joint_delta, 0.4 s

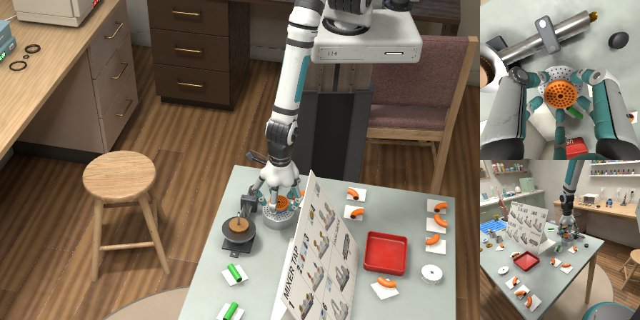R joints 27 52 104 1 24 -118, 497 -207 72, 0 0 -100, 1 100 0, 65, tips 0 -41 147, 39 -12 146, 24 33 147, -24 33 146, -38 -12 146. Torso joints 868. Base. Camera 1908 -345 1419, -76 2 -65, 2 100 0

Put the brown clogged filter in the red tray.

R505438523498539498501t500500499i500500501m500499500r500500501l500500501 B500500500
